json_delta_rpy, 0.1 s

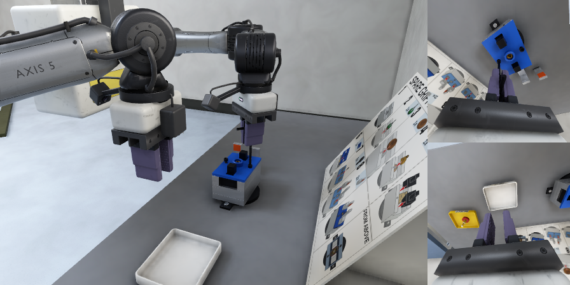R 464 -367 185, 0 0 -100, -1 100 0, 19. L 534 -116 143, 0 0 -100, -70 71 0, 5. Base. Camera 701 -684 390, -38 83 -40, 91 41 -2

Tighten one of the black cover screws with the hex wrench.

{"left": {"rotation": {"roll": -0.1, "pitch": 0.0, "yaw": -1.8}, "grip": 0.00}}
